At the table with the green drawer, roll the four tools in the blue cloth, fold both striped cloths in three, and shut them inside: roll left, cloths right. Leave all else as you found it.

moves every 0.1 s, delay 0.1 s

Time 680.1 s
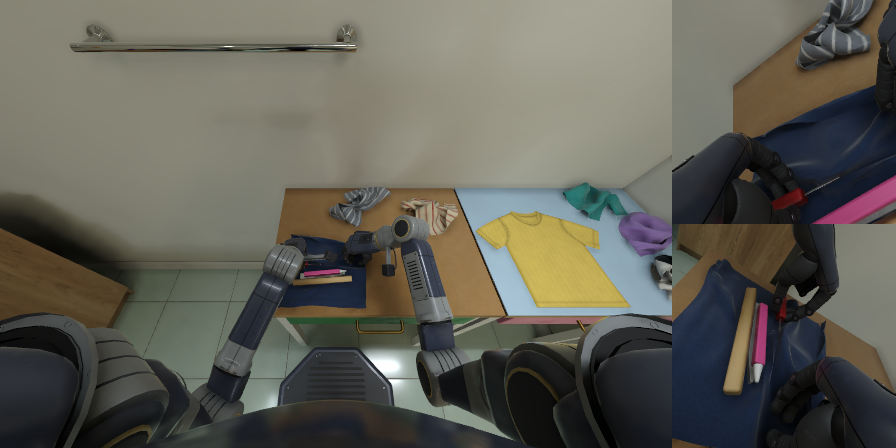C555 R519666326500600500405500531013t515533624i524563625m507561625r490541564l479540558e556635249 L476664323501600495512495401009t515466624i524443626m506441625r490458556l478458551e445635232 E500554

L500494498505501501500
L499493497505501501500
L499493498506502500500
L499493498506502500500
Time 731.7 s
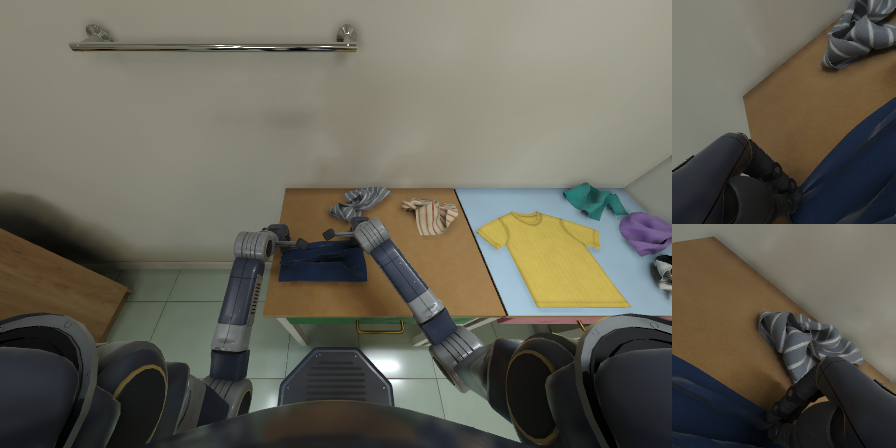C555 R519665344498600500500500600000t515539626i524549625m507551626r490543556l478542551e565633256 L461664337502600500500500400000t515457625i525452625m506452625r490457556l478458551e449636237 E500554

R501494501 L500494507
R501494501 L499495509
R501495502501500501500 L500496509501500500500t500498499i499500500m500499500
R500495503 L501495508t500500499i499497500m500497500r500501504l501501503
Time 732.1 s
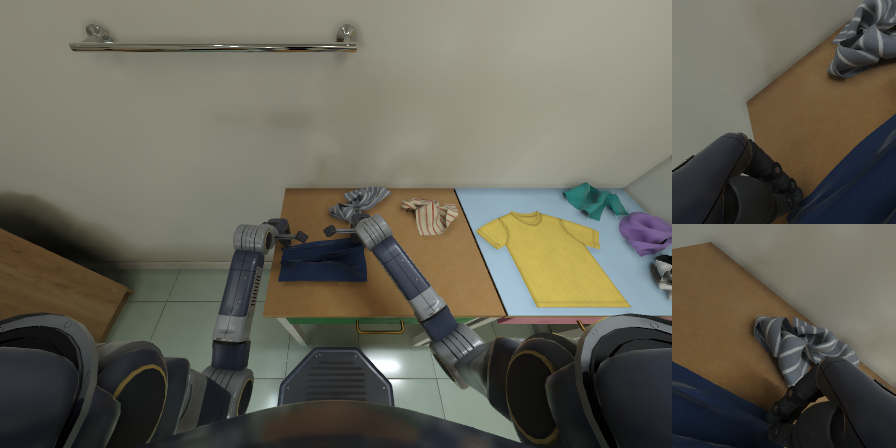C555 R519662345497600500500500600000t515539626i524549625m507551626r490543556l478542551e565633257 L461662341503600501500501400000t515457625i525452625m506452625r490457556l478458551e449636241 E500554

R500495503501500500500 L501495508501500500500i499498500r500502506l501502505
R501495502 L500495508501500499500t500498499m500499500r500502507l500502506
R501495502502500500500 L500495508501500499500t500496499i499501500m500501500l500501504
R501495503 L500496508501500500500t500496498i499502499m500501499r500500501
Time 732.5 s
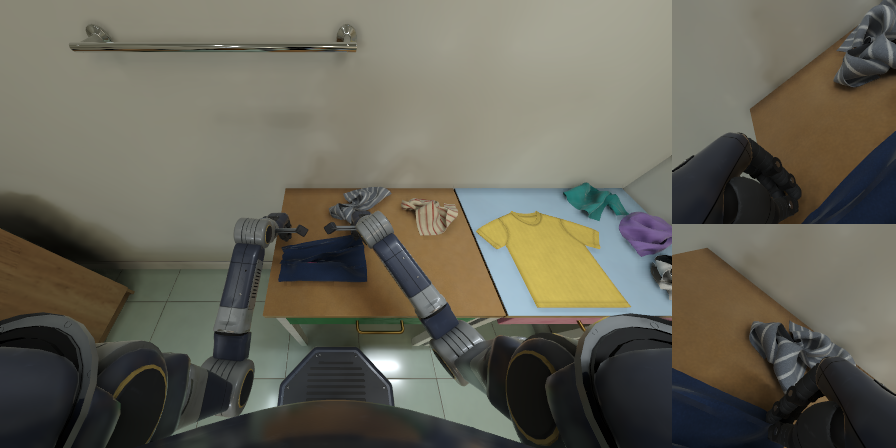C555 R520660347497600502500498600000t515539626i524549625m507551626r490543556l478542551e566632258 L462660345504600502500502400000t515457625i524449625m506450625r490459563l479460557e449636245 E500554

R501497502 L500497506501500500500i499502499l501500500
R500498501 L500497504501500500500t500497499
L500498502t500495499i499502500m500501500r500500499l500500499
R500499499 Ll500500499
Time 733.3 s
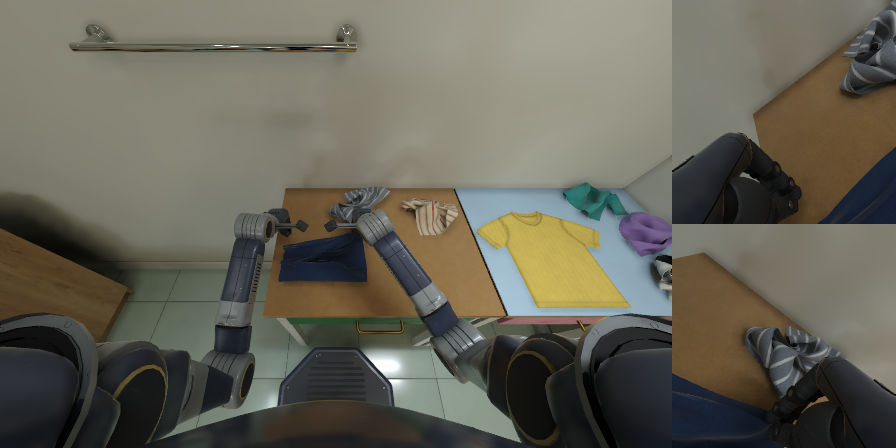C555 R520659348497600503500497600000t515539626i524549625m507551626r490543556l478542551e566632259 L462659348504600503500503400000t515458625i524450626m506450625r490459561l479461556e449635248 E500554

Lt501497498m500501500
Lt501496498m500501500
Lt501495498
Lr500500499l501500499
L501499497t501499499i502493502m500497500r499500500l501500500
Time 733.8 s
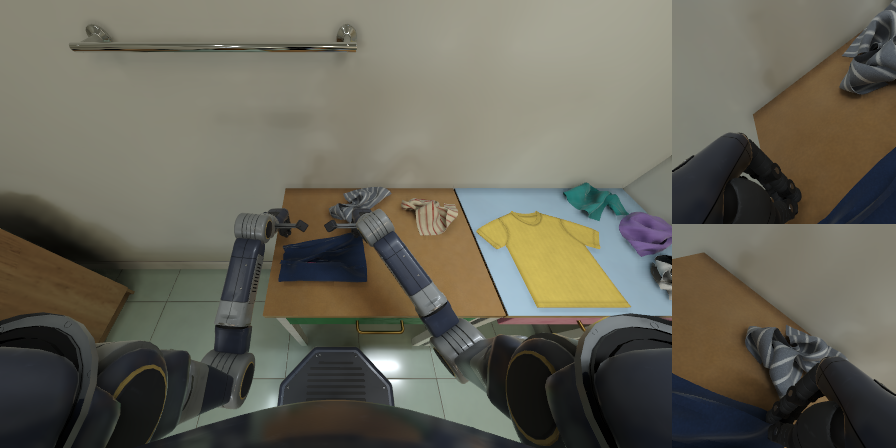C555 R520659348497600503500497600000t515539626i524549625m507551626r490543556l478542551e566632259 L462659348504600503500503400000t514459624i523452625m506450625r490459563l478461557e449635248 E500554

L501499494t501508500i502487502m500489501r500500502l500500501
L502500491499500501500t500515500i502482502m500484501l500500502
L502501488i501485500m500486501r500500502
L502500487499500500500t500509500i500490498m500492500r500500502l500500502
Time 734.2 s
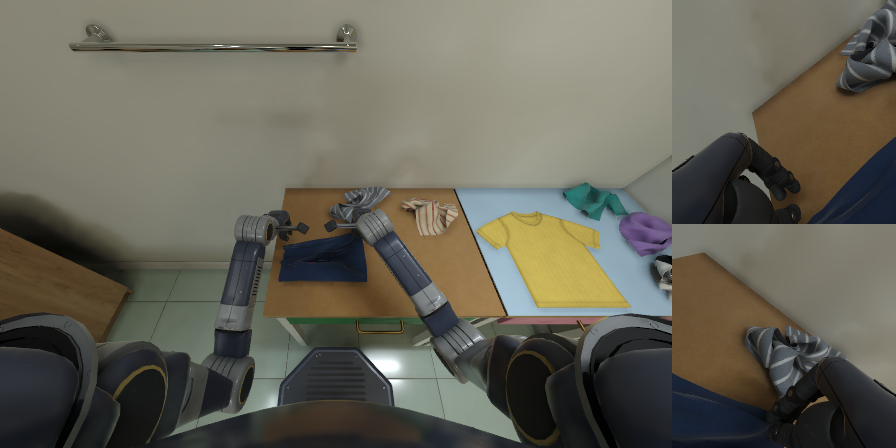C555 R520659348497600503500497600000t515539626i524549625m507551626r490543556l478542551e566632259 L462659345503600502500502400015t515469624i525439628m506438626r490459565l479461558e449635246 E500554

L502500488499500500500
L502501488498500501500i499498499
L502502489t500500501
L502504490i499501500m500501500
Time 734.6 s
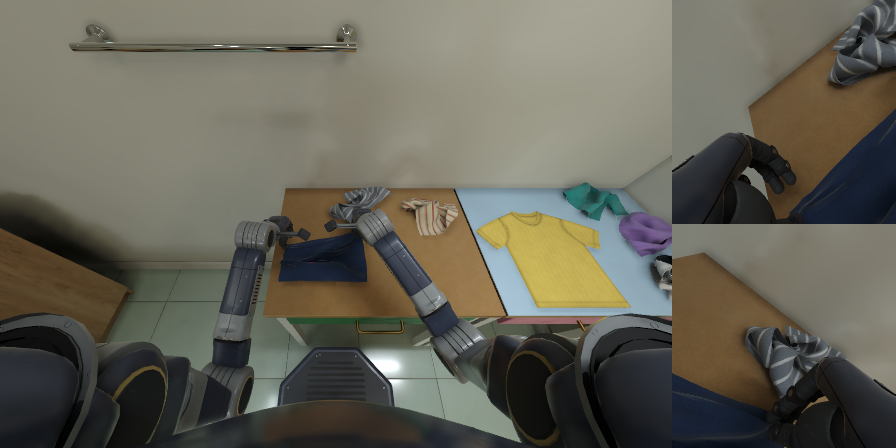C555 R520659348497600503500497600000t515539626i524549625m507551626r490543556l478542551e566632259 L463659340502600501500501400027t515474624i524432626m506433626r490460566l478461560e449636242 E500554

L502506491t500499500
L502508493
L501509496
L500509498
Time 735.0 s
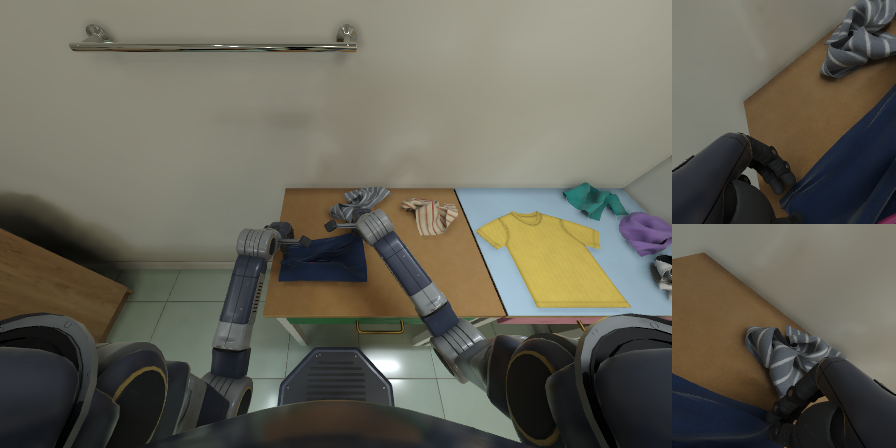C555 R520659348497600503500497600000t515539626i524549625m507551626r490543556l478542551e566632259 L464662337502600500500500400025t515473624i523433626m506433626r490460566l478461560e449636238 E500554

L500508499
L500507499
L500505499
hold
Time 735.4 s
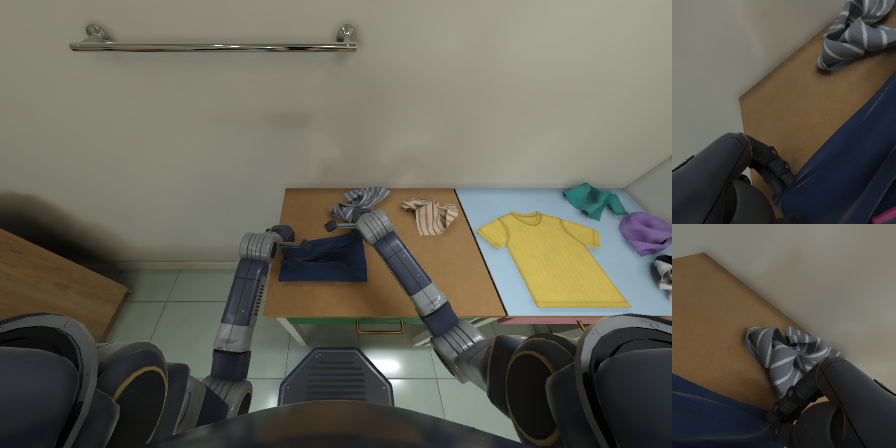C555 R520659348497600503500497600000t515539626i524549625m507551626r490543556l478542551e566632259 L464666337502600500500500400025t515473624i523433626m506434625r490460566l478461560e449636236 E500554

L500501499m501499500
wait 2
Lt500496500i500505500m500505500
hold
Lt500496500i500506500m500505500
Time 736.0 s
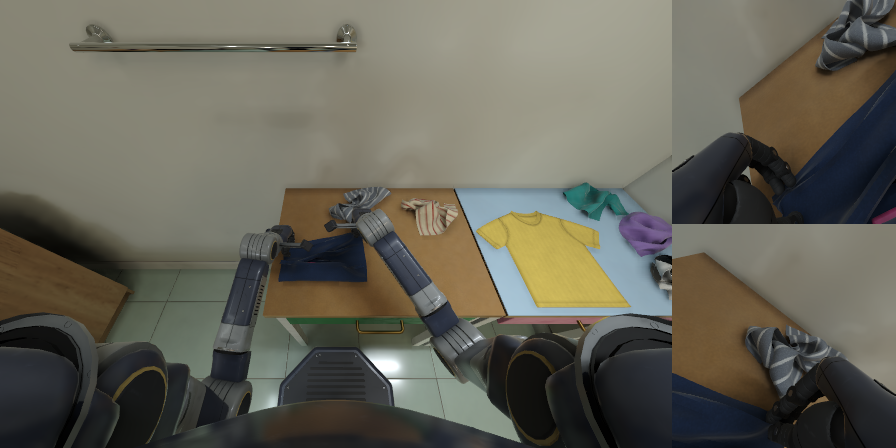C555 R520659348497600503500497600000t515539626i524549625m507551626r490543556l478542551e566632259 L464666337502600501500501400023t515473624i523434626m507434625r490460566l478461560e449636236 E500554

Lt500496500i500506500m500505500
Lt500496500i500506500m500505500
Lt500496500i500506500m500505500
Lt500496500i500506500m500505500
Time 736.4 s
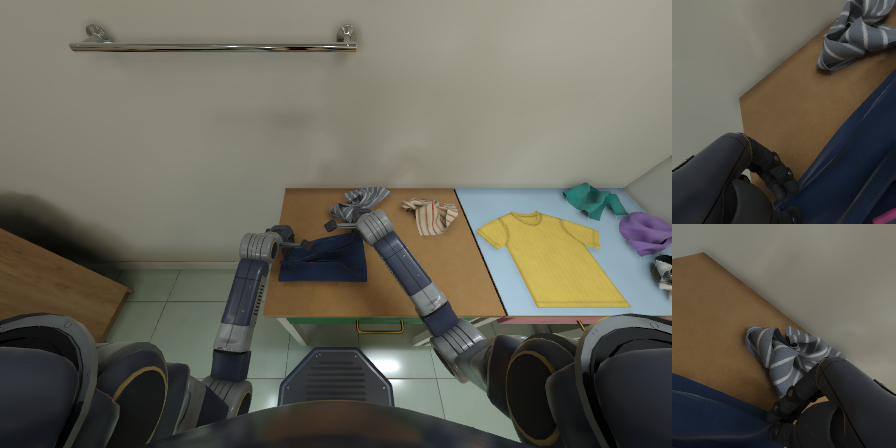C555 R520659348497600503500497600000t515539626i524549625m507551626r490543556l478542551e566632259 L464666337502600501500501400009t515467624i524443626m507442625r490460566l478461560e449636236 E500554

Lt500496500i500506499m500505500
Lt500496500i500506499m500505500
Lt500495500i500506499m500505500
Lt500495500m500505500
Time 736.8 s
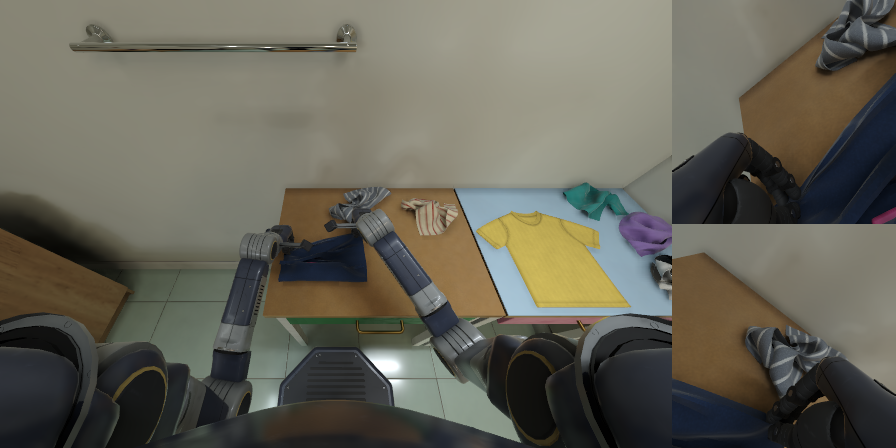C555 R520659348497600503500497600000t515539626i524549625m507551626r490543556l478542551e566632259 L464666337502600500500500400000t515463625i524450625m507448625r490460566l478461560e449636236 E500554

Lt500494500m500505500
Lt500496499i499501500m499502499
Lt500490497i499504499m499505498r500500499l501500499
Lt501486495i498506497m499507496r500500497l501500497
Lt501484494i498507497m499508496
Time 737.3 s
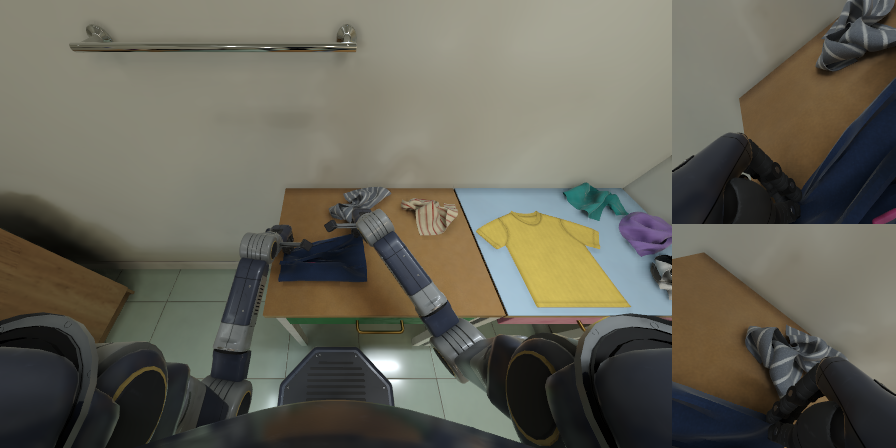C555 R520659348497600503500497600000t515539626i524549625m507551626r490543556l478542551e566632259 L464666337502600501500500400000t515462625i524452625m506451626r490459566l479461560e449636237 E500554

Lt501484495r500500497l501500497
Lr500500497l500500498
L499502498r500500497l500500498
Lr500500497l500500498
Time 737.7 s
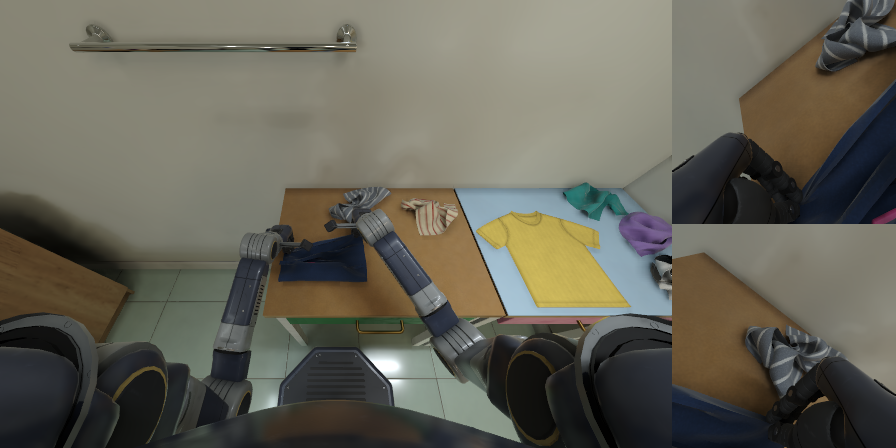C555 R520659348497600503500497600000t515539626i524549625m507551626r490543556l478542551e566632259 L464666337502600501500501400000t515462625i524453624m506451626r490460562l479460556e449636237 E500554

L499502498r500500497l500499498
Ll500499498
L500502497r500499497l500499498
Ll500499498
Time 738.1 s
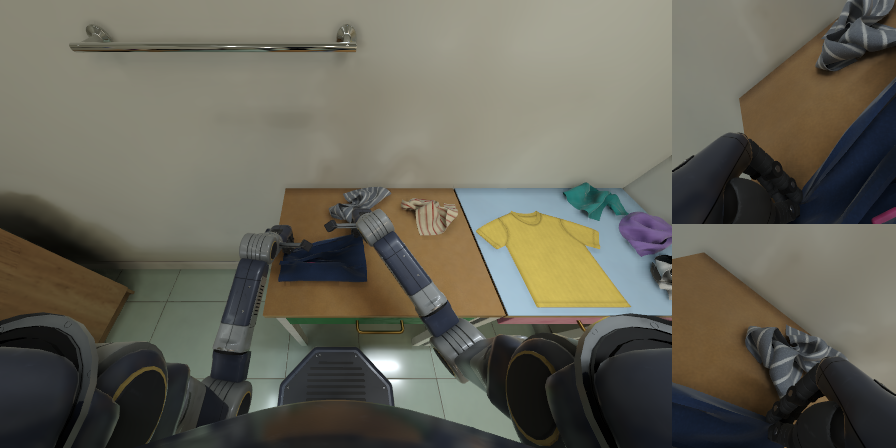C555 R520659348497600503500497600000t515539626i524549625m507551626r490543556l478542551e566632259 L464666337502600501500501400000t515462625i524453625m506451626r490460559l479460553e449636236 E500554

hold
Lr499499499l500499499
hold
L499502497r500499499
Lr500498499
hold
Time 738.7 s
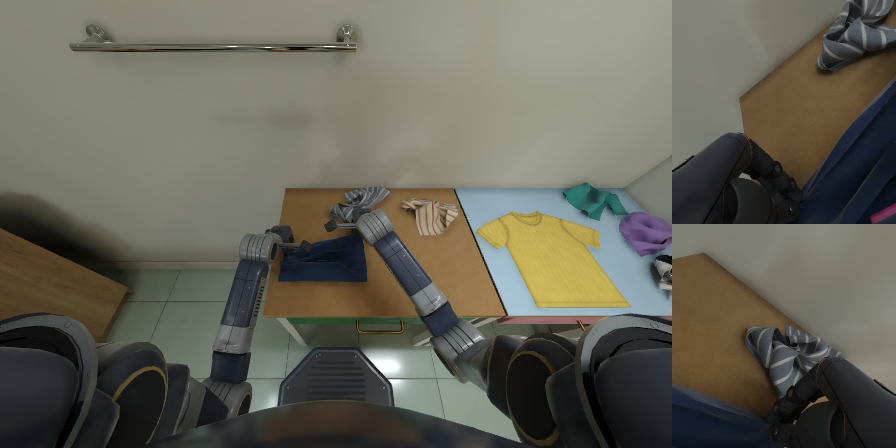C555 R520659348497600503500497600000t515539626i524549625m507551626r490543556l478542551e566632259 L464666336502600501500501400000t515462625i524453625m506451626r490458556l478458551e449636236 E500554

hold
L500501499
L500499499
L499497499
L499494499
L499493500
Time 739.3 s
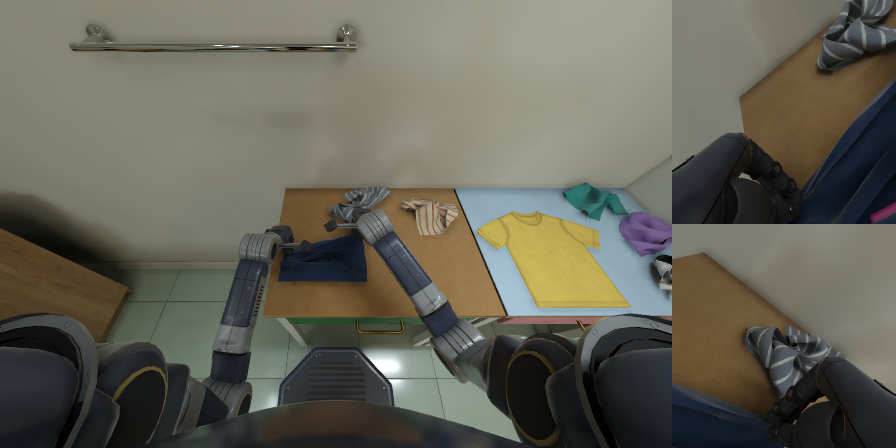C555 R520659348497600503500497600000t515539626i524549625m507551626r490543556l478542551e566632259 L464665336502600500500500400000t515461625i524454624m506451626r490457556l478458551e449636236 E500554

L500493500
L500494500500500499500
L500496500
hold
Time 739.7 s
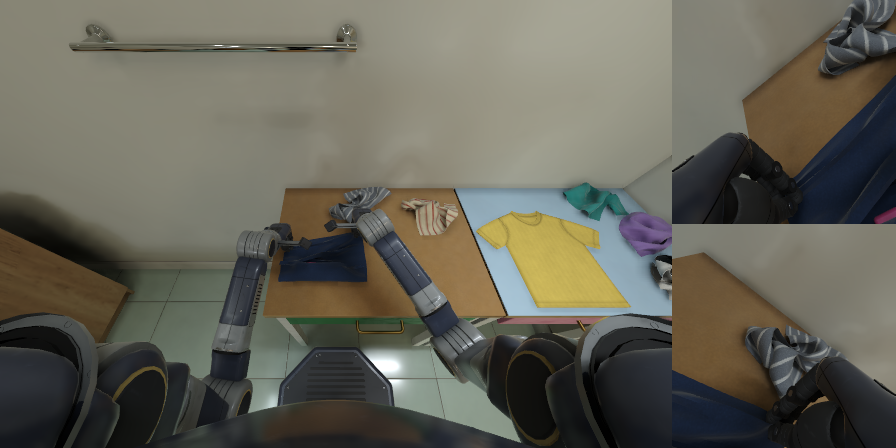C555 R520659348497600503500497600000t515539626i524549625m507551626r490543556l478542551e566632259 L464662336503600500500500400000t515458624i524454624m506453625r490457556l478458551e449636237 E500554

L500499499t501497499i499498501m500498500r500501501l501501501
Lr500502504l501501503
Lt500496499i499499500m500499499r500502505l501502504
Lt500499500i499500500m501500500r500501505l500501504
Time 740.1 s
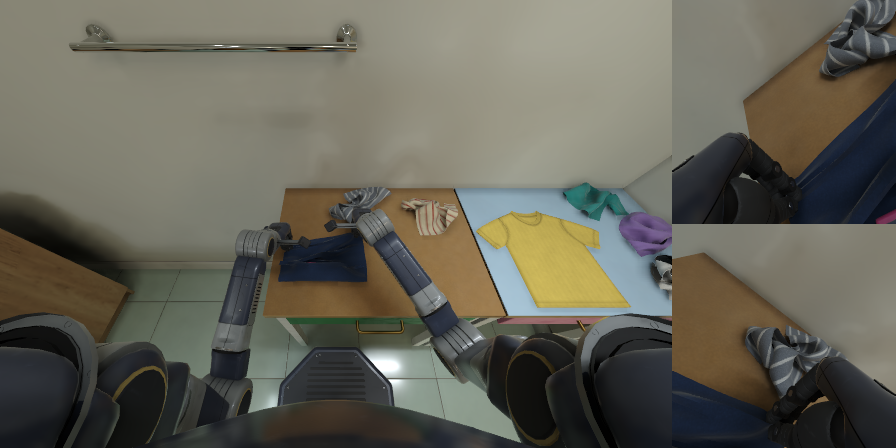C555 R520659348497600503500497600000t515539626i524549625m507551626r490543556l478542551e566632259 L463662336503600500500500400000t515457624i524451625m506451625r490458557l479459552e449636237 E500554

Ll500501503
Lt501498499r500500502
Lt500499499i500499500m499499500r500501502l500500502
hold
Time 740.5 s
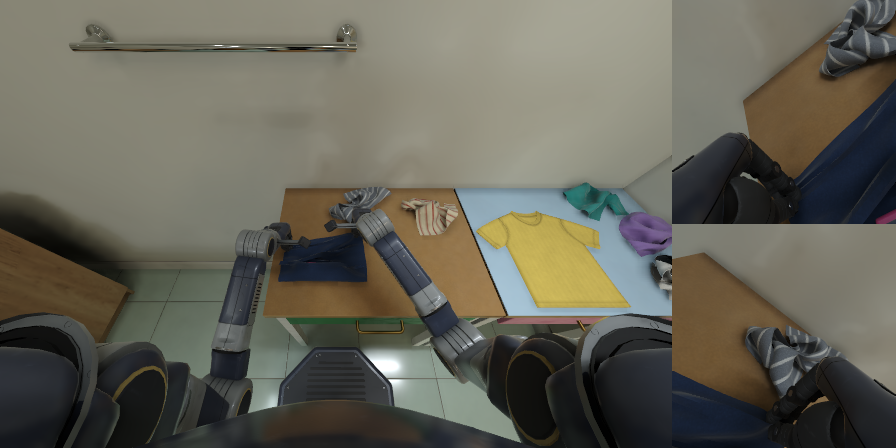C555 R520659348497600503500497600000t515539626i524549625m507551626r490543556l478542551e566632259 L463662336503600500500500400000t515458625i523450626m507450625r490459562l479460557e449636237 E500554

Lt500499499
Lt501497499i501499500m500500499
Lr500499499l501500499
hold
Lt501501499i502492502m500497501
L500499499t501510500i502486502m500489501r500500502l500501501
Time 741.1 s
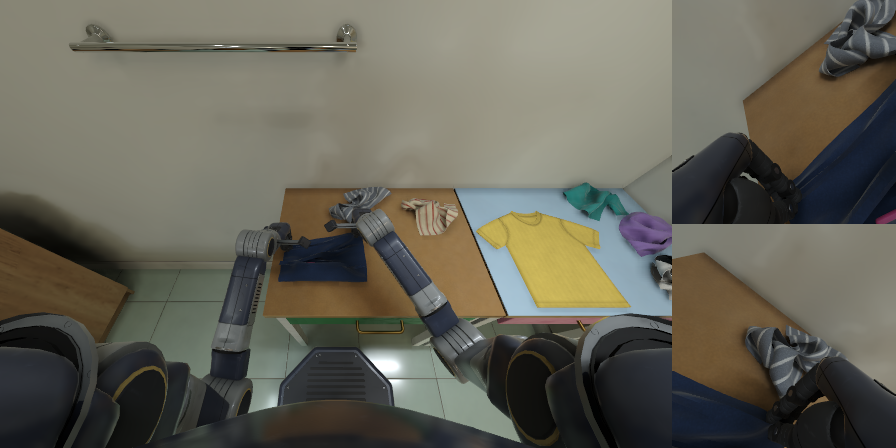C555 R520659348497600503500497600000t515539626i524549625m507551626r490543556l478542551e566632259 L463662336503600500500500400000t514459624i523452625m506450625r490459563l479460557e449636237 E500554

L500499498t501516500i501485501m500483501l500500502
L501498497t500515500i501484500m500485500l500500502
L501498497501500501500t500509500i500489499r500500502
L501499497i499494499
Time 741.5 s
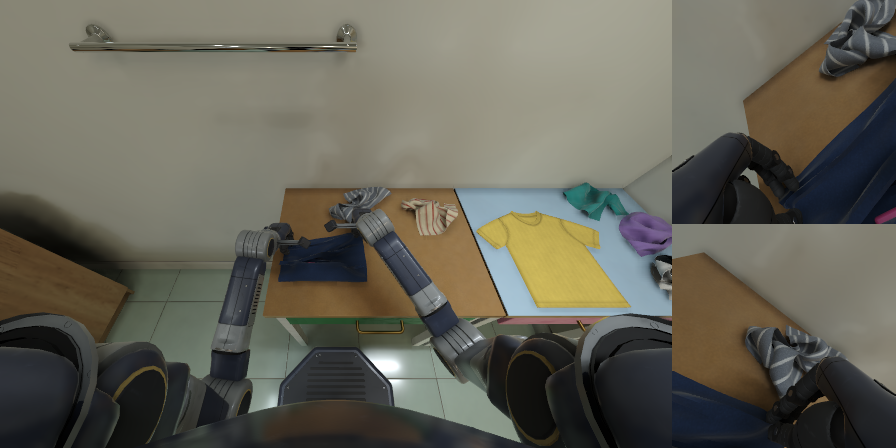C555 R520659348497600503500497600000t515539626i524549625m507551626r490543556l478542551e566632259 L464662336503600500500500400021t515472624i525437626m506434625r490459565l479460559e449636237 E500554

L501499497
L501498498501500500500t500499501i499500500m501500500
hold
L500499498t500499500
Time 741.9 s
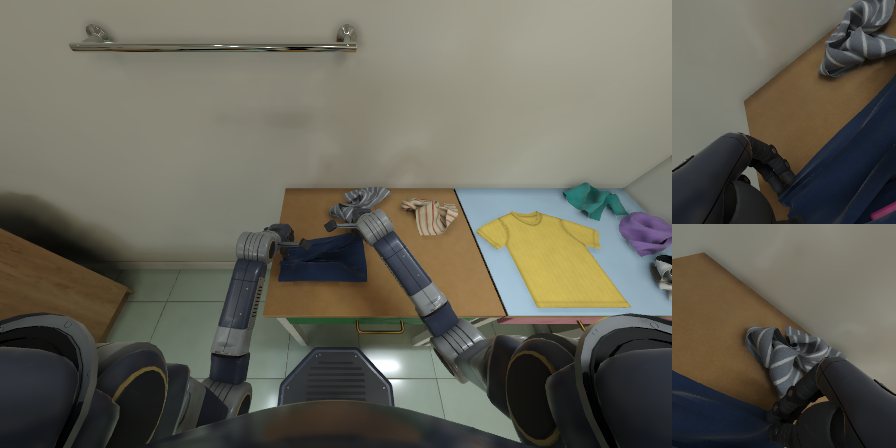C555 R520659348497600503500497600000t515539626i524549625m507551626r490543556l478542551e566632259 L464661335502600501500501400030t515476624i524431625m506431625r490459566l479460559e449636236 E500554

hold
hold
hold
L500501500
L500503500
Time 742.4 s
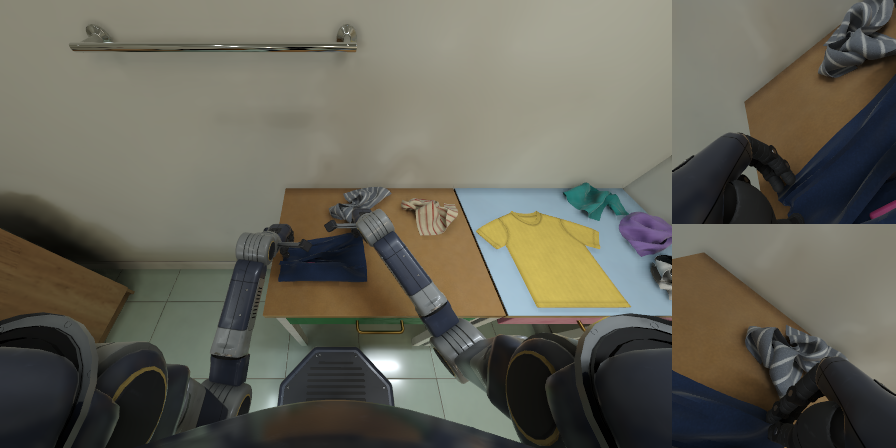C555 R520659348497600503500497600000t515539626i524549625m507551626r490543556l478542551e566632259 L464661335502600502500502400028t515475624i524432626m507431625r490459566l479460559e449636235 E500554

L500505499
L500507498
L500507499
L500507499
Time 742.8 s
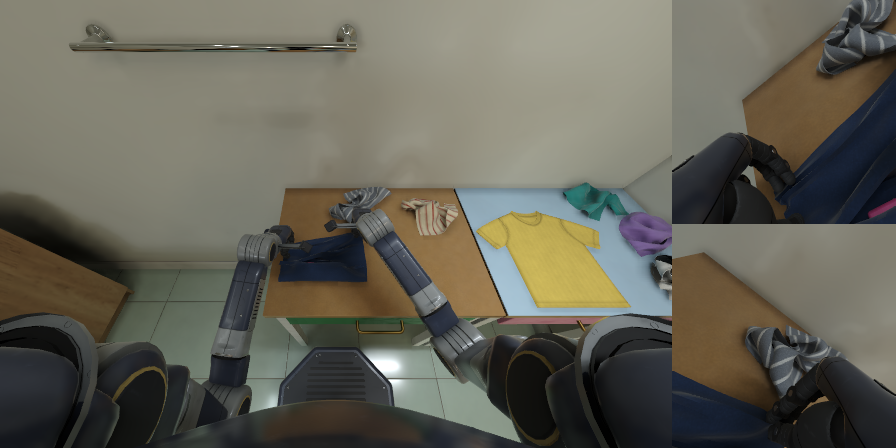C555 R520659348497600503500497600000t515539626i524549625m507551626r490543556l478542551e566632259 L464664335502600501500501400028t515475624i524432626m507431625r490459566l479460559e449636234 E500554

L500506499
L500503499
L500502499
hold
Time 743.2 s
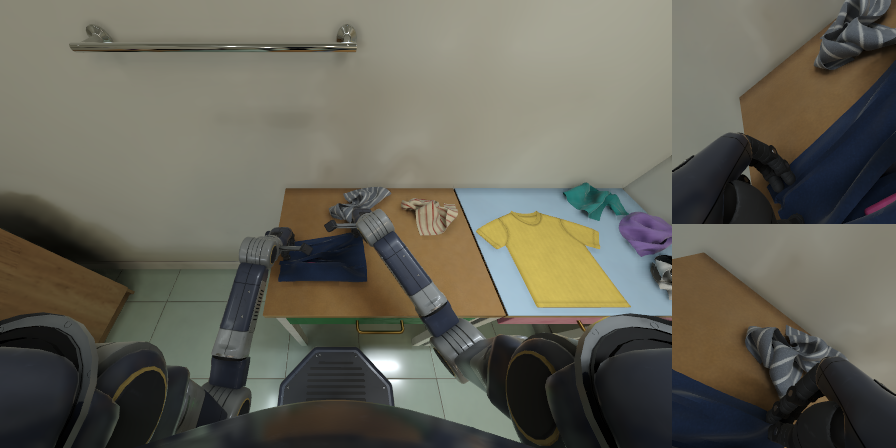C555 R520659348497600503500497600000t515539626i524549625m507551626r490543556l478542551e566632259 L464666335502600502500502400029t515475624i524432626m507431625r490459566l479460559e449636234 E500554

hold
Lt500496500i500506500m500505500
hold
Li500506500m500505500
L500502500t500496500i500506500m500505500
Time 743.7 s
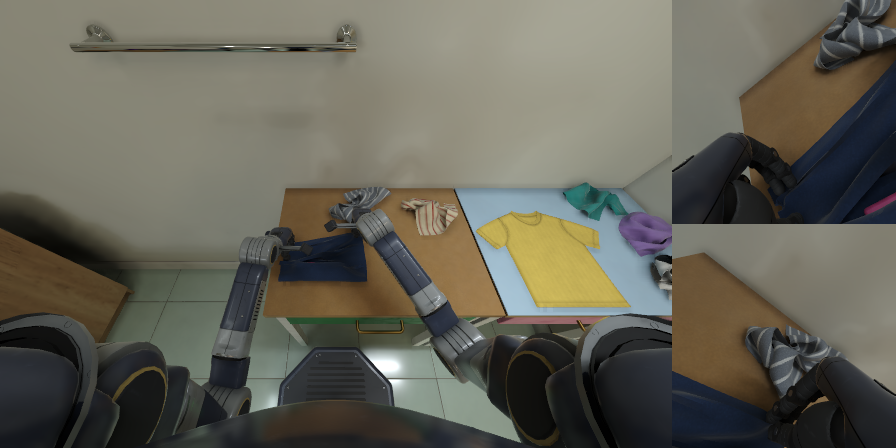C555 R520659348497600503500497600000t515539626i524549625m507551626r490543556l478542551e566632259 L464666335502600501500501400022t515473624i524437626m507435625r490459566l479460559e449636234 E500554

Lt500496500i500506500m500505500
Lt500495500i500506500m500505500
L500502499t500494500i500506500m500505500
Lt500494500i500507500m500505500
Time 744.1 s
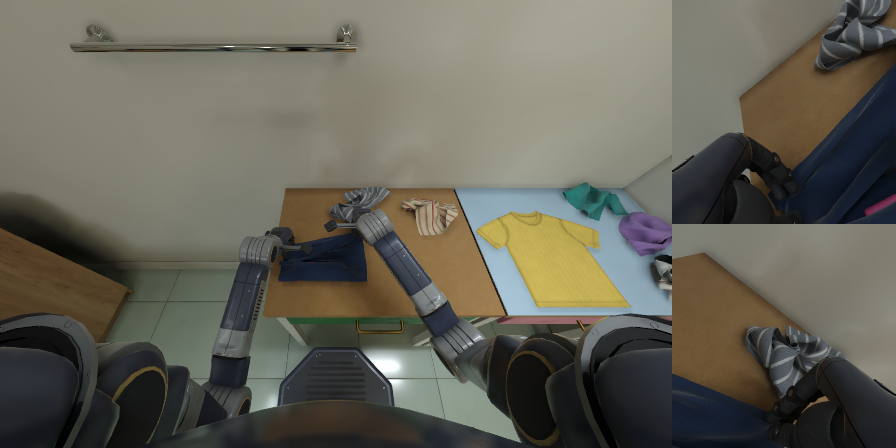C555 R520659348497600503500497600000t515539626i524549625m507551626r490543556l478542551e566632260 L464666335502600501500501400014t515471625i524444626m507441625r490459566l479460559e449636234 E500554

Lt500493500i500507499m500505500
Lt501493499i500507498m500505500
Lt501492500m500506500
Lt501492499m500506500
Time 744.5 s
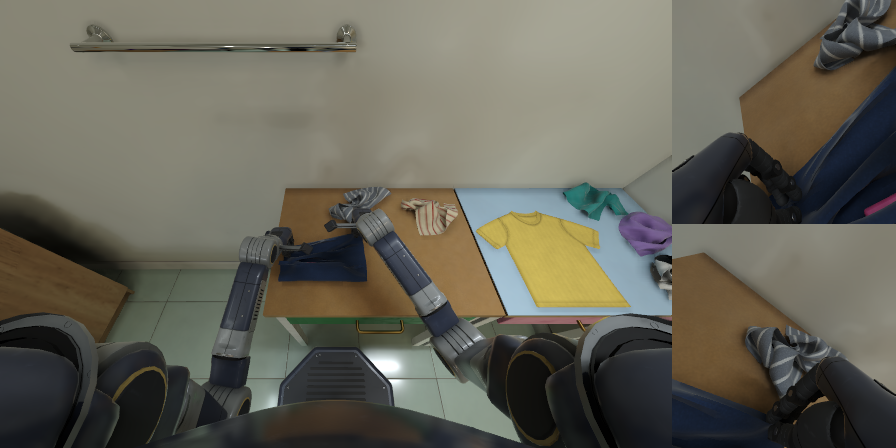C555 R520659348497600503500497600000t515539626i524549625m507551626r490543556l478542551e566632260 L464666335502600501500501400002t515466625i524452625m507448626r490459566l479460559e449636234 E500554

Lt500492500m500505500
Lt500490499
Lt500493498i499499500
Lt501488496i498502499m499505497r500500498l500500499
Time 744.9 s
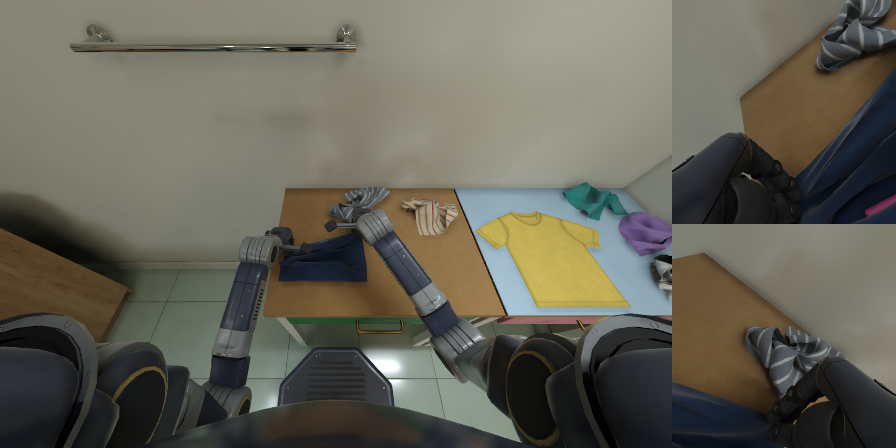C555 R520659348497600503500497600000t515539626i524549625m507551626r490543556l478542551e566632260 L464666335502600502500502400000t515464626i524452625m507451627r490459566l479460559e449636234 E500554

Lt501485495i498504499m499507496r500500497l500500497
Ll501500497
Lr500500497
Lr500500497l501499498
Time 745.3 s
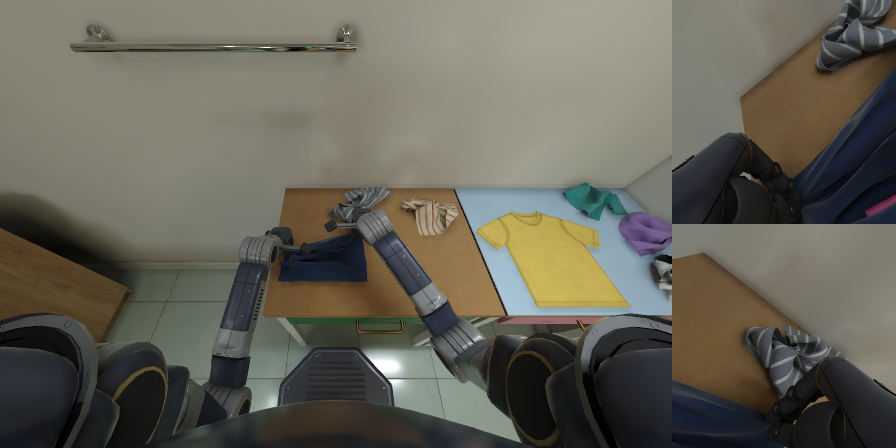C555 R520659348497600503500497600000t515539626i524549625m507551626r490543556l478542551e566632260 L464666335502600502500502400000t515463626i523453625m508451626r490459563l479460557e449636234 E500554

Ll500500498
Lr500500497l500500498
Ll500500498
Lr500500497l500499498
Ll500499498
Lr499499498l500499498
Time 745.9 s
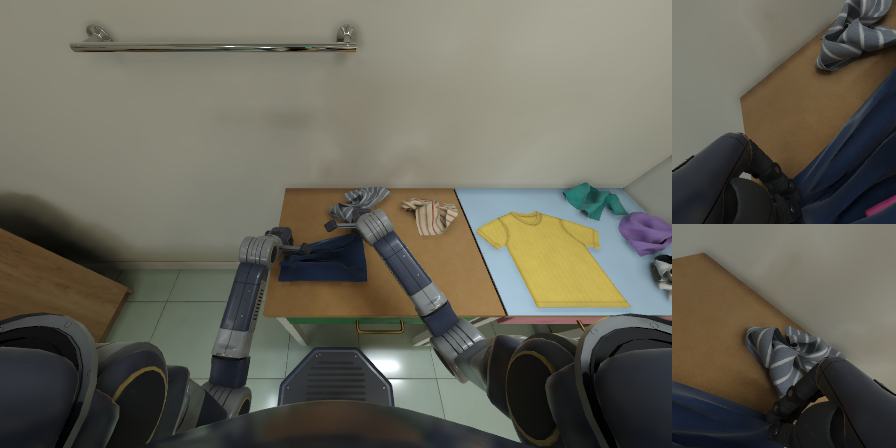C555 R520659348497600503500497600000t515539626i524549625m507551626r490543556l478542551e566632260 L464666335502600502500502400000t515463626i523453625m508451626r490459559l479460553e449636234 E500554

hold
L500502499l500499499
Lr500499499
hold
Lr500499499
Lr500499499
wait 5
L500500499
L500498500
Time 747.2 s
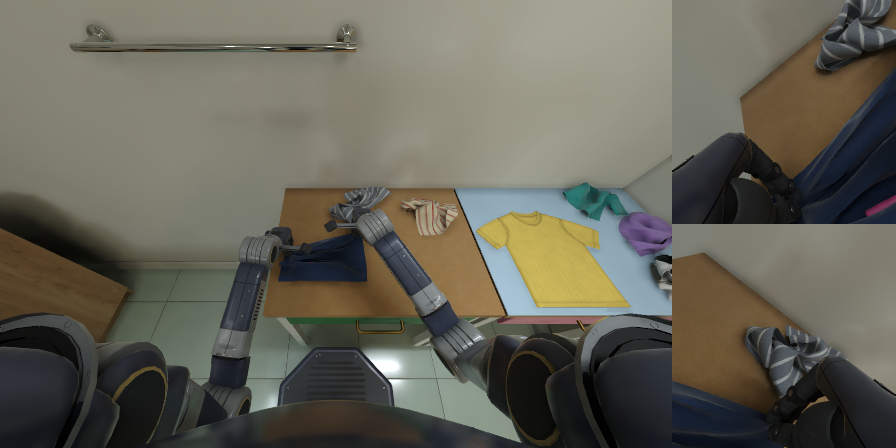C555 R520659348497600503500497600000t515539626i524549625m507551626r490543556l478542551e566632259 L464666335502600502500502400000t516463626i523453625m508451626r490457556l478458551e449636234 E500554

L500495501
L499492501
L499491500
L499491501
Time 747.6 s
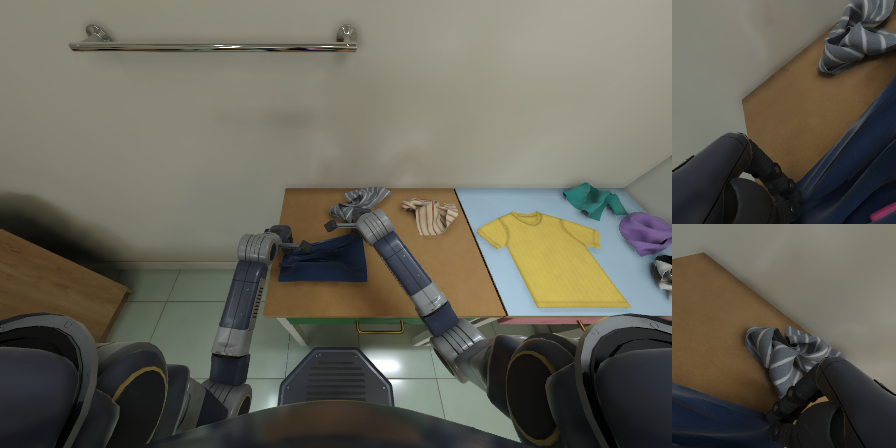C555 R520659348497600503500497600000t515539626i524549625m507551626r490543556l478542551e566632259 L464663335502600501500501400000t516463626i523453625m508451626r490457556l478458551e449636235 E500554

L499492503501500499500
L499493505
L499494506
L499495506
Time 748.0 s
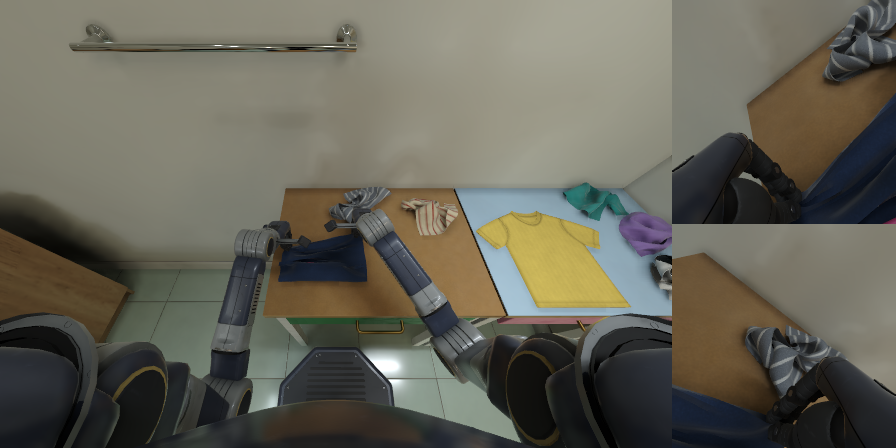C555 R520659348497600503500497600000t515539626i524549625m507551626r490543556l478542551e566632259 L463660338503600502500502400000t516463626i523453625m508451626r490457556l478458551e449636237 E500554

L499495506501500500500
L499495506
L499496505
L499497503
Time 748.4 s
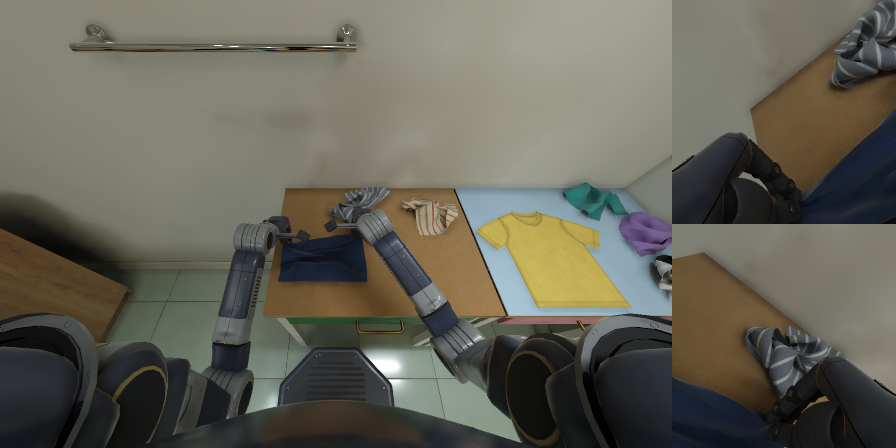C555 R520659348497600503500497600000t515539626i524549625m507551626r490543556l478542551e566632259 L463658340503600503500503400000t516463626i523453625m508451626r490457556l478458551e449636241 E500554

L499498501
hold
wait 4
R500497499501500500500 L500498501501500499500
R501494499502500500500 L500497503
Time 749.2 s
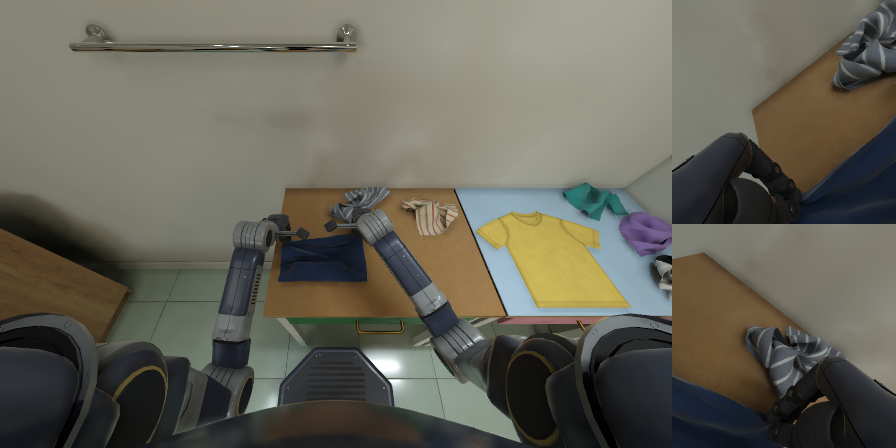C555 R520659348497600503500497600000t515539626i524549625m507551626r490543556l478542551e566632259 L463658341503600503500503400000t516463626i523453625m508451626r490457556l478458551e449636242 E500554

R501492499502500500500 L500496504502500500500
R501490499502500500500 L501494505503500500500
R501490497502500500500 L501493503
R500491494 L500492500501500500500
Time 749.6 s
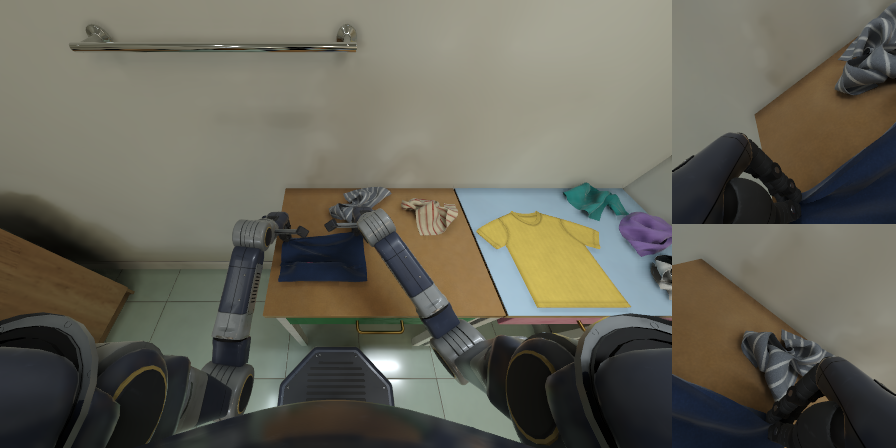C555 R520656348497600506500494600000t515539626i524549625m507551626r490543556l478542551e566632259 L463656344504600506500506400000t516463626i523453625m508451626r490457556l478458551e449636243 E500554

R500490493 L500491498
R501490493 L500491496
R501491494 L500491495
R500491493 L500491495
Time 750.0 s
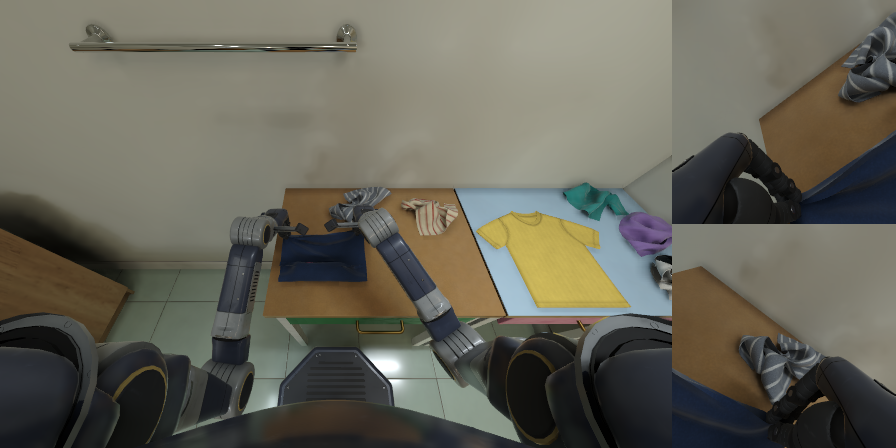C555 R520652345497600507500493600000t515539626i524549625m507551626r490543556l478542551e566633257 L463652343504600507500507400000t516463626i523453625m508451626r490457556l478458551e449636244 E500554

R500491493 L500492494
R500492492 L500492493
R501493491 L500494492
R501494490 L500494491
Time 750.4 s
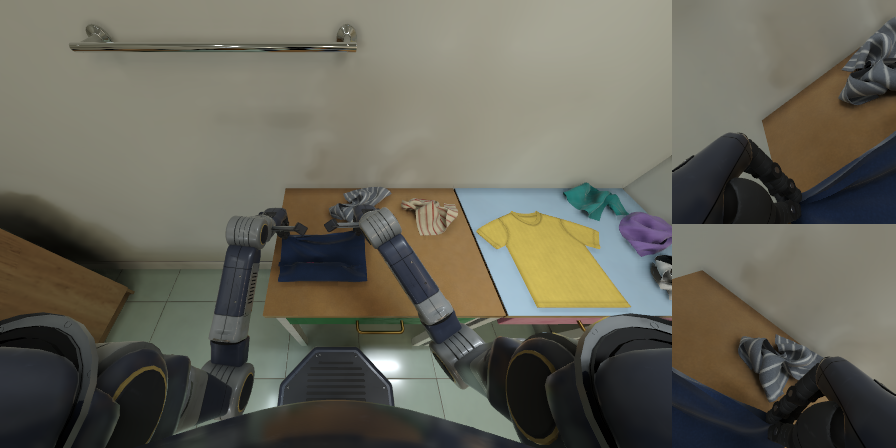C555 R520648343497600507500493600000t515539626i524549625m507551626r490543556l478542551e565633257 L463649341504600507500507400000t516463626i523453625m508451626r490457556l478458551e449636243 E500554

R500494490 L501494491
R500493490 L501494491
R500494490 L500495491
R500494491 L500495491
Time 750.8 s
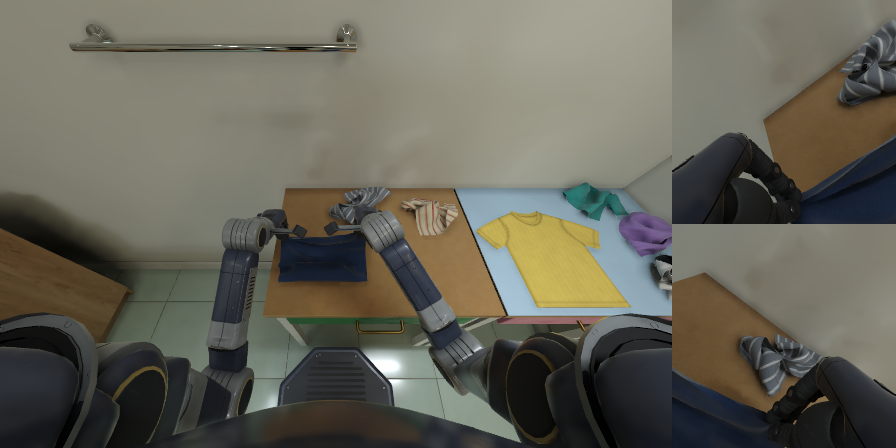C555 R520645339497600507500493600000t515539626i524549625m507551626r490543556l478542551e565634254 L463647337504600507500507400000t516463626i523453625m508451626r490457556l478458551e449636241 E500554

R500494490 L500494491
R500494490 L500494492
R500495492 L500496493
R500497494 L500497495
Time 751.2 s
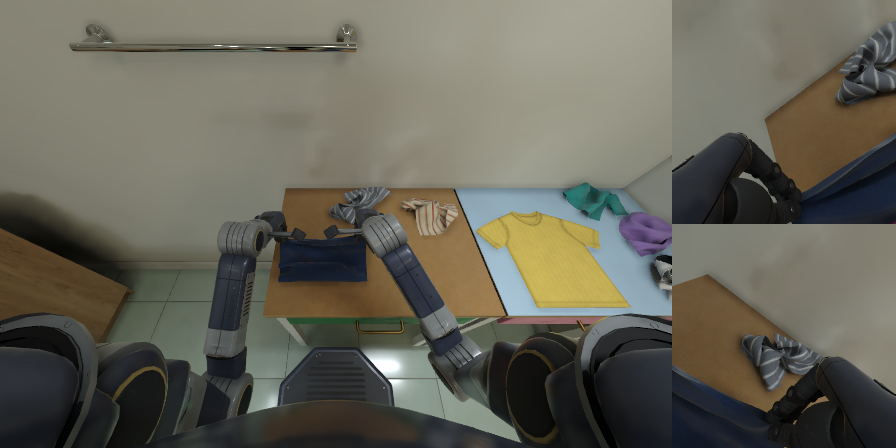C555 R520643335497600507500493600000t515539626i524549625m507551626r490543556l478542551e564634252 L463644334504600507500507400000t516463626i523453625m508451626r490457556l478458551e449636239 E500554

R500498497 L500498497
hold
hold
hold
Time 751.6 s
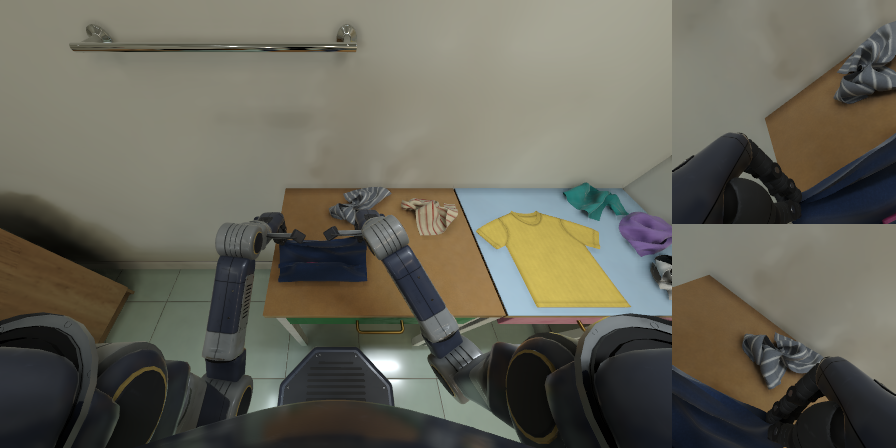C555 R520642333497600507500493600000t515539626i524549625m507551626r490543556l478542551e564634252 L463644333504600507500507400000t516463626i523453625m508451626r490457556l478458551e449636239 E500554

hold
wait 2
R500499496501500500500 L500499496
R500497492 L500498493501500500500
R501496489502500500500 L500498490502500500500
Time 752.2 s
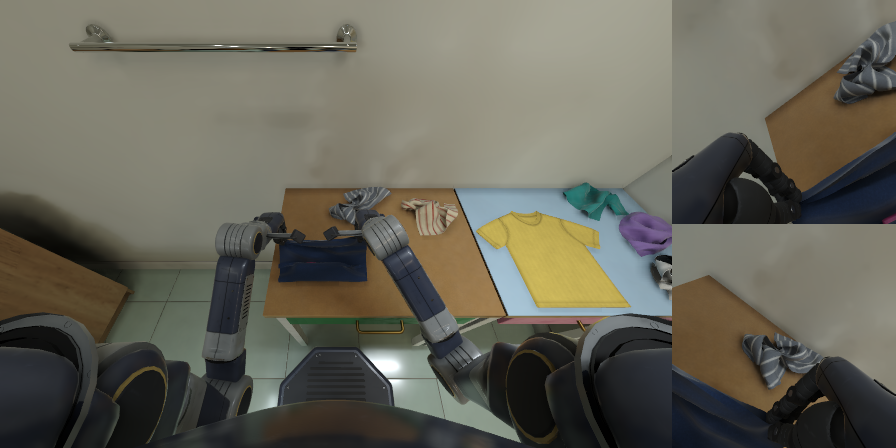C555 R520642333497600507500493600000t515539626i524549625m507551626r490543556l478542551e563634251 L463644332504600507500507400000t516463626i523453625m508451626r490457556l478458551e449636238 E500554

R500495486 L501498488502500500500
R500495485502500500500 L501497486502500500500
R500495485502500500500 L500497487502500500500
R500496485502500500500 L500498487502500500500
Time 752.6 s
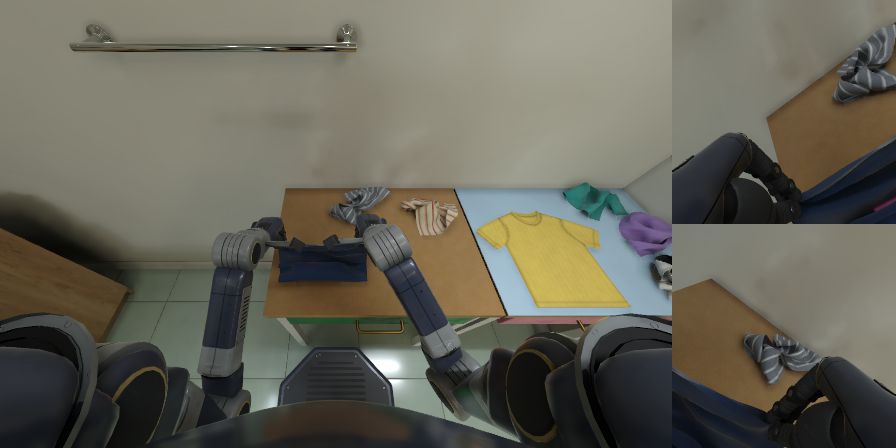C555 R520640328497599510500490600000t515539626i524549625m507551626r490543556l478542551e561635244 L463643328504599510500510400000t516463626i523453625m508451626r490457556l478458551e449635232 E500554

R500498485502500500500 L500499487502500500500
R501500485502501500500 L500501487502500500500
R501502485502501500500 L500502487502500500500
R501503485502500500500 L500503487502500500500
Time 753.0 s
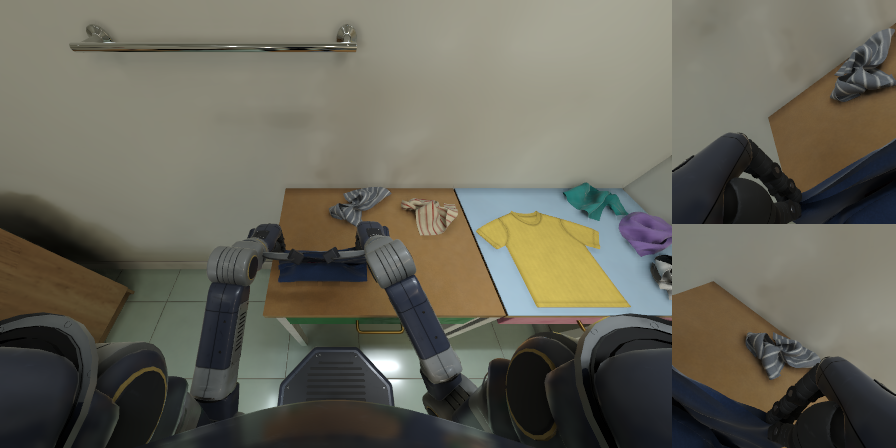C555 R520639322497599513501487599000t515539626i524549625m507551626r490543556l478542551e557636234 L463642322504599513501513401000t516463626i523453625m508451626r490457556l478458551e450634224 E500554

R500503485503500500500e483493463 L500503487502500500500
R500504485503500500500 L500503487503500500500
R500504485502500500500 L500503487
R501505486502500500500 L500504487502500500500
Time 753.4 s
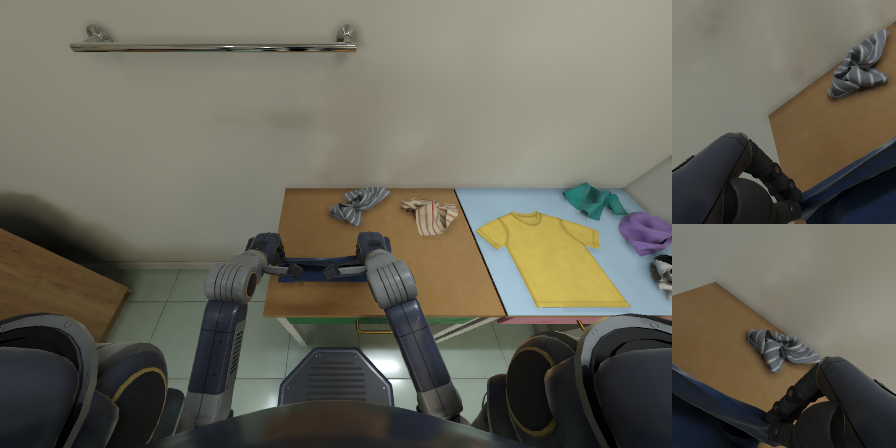C555 R520641315496599517501483599000t515539626i524549625m507551626r490543556l478542551e550633219 L463644317504599516501516401000t516463626i523453625m508451626r490457556l478458551e450631213 E500554

R501506487503500500500 L500504488502500500500
R500508487 L500505490502500500500
R500509488502500500500 L500507491503500500500
R501510490502500500500 L500509491
